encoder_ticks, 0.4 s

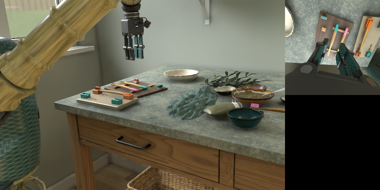R joints 131 23 73 105 -53 -83 -36, 612 54 156, 0 1 -100, -94 -33 0, 34. Torso joints 419. Camera 227 -1086 327, 32 90 -28, 93 -35 -6
3543,2315,2881,3239,1445,1105,1635,34,419

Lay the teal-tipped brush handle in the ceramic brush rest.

3544,2314,2879,3240,1446,1107,1635,34,377
